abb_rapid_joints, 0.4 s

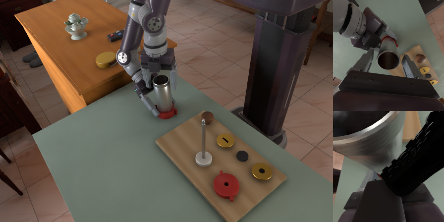R joints -12 99 4 46 -115 -58 39, 486 77 805, -18 75 -64, 97 23 -1, 67. L joints -14 51 20 83 0 26 60, 484 84 919, 0 0 -100, -72 69 0, 78. Torso joints 831. Base. Camera 739 698 1452, -27 -65 -71, -87 48 -11
T_ROB_R: MoveAbsJ [-12.1,98.6,3.7,46.3,-114.7,-57.6,38.5], vmax, fine, tool0;
T_ROB_R: g_MoveTo 67.0;
T_ROB_L: MoveAbsJ [-14.0,51.1,20.3,82.9,0.0,25.5,60.5], vmax, fine, tool0;
T_ROB_L: g_MoveTo 78.5;
Set_torso [831.4];
Set_base [0.0,0.0,0.0];

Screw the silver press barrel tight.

T_ROB_R: MoveAbsJ [-12.1,98.5,3.7,46.4,-114.7,-57.6,38.5], vmax, fine, tool0;
T_ROB_R: g_MoveTo 57.6;
T_ROB_L: MoveAbsJ [-14.2,50.8,20.7,82.8,-0.8,25.3,92.0], vmax, fine, tool0;
T_ROB_L: g_MoveTo 49.5;
Set_base [0.1,-0.2,0.0];
